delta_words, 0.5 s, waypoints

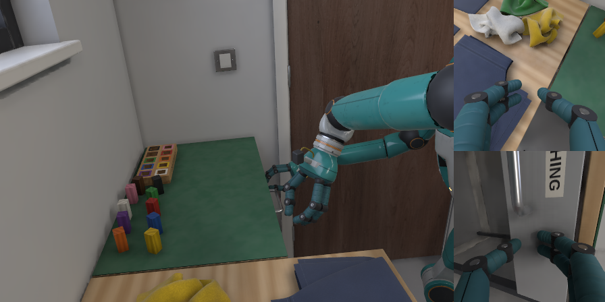R 98 699 1226, -94 34 -4, -34 -94 -2, 22, tips 0 -20 146, 12 19 146, -12 19 146. L 105 459 662, -48 84 -26, -49 0 87, 22, tips 0 20 145, 12 -19 147, -12 -19 146. Base. Camera 1415, -4 41 91, 100 10 0

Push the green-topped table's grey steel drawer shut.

R left 11 down 1 tipaway 0 open 1t500499501i500501501m500502501 L right 0 open 1t500500500i500500500m500499500 B500500500
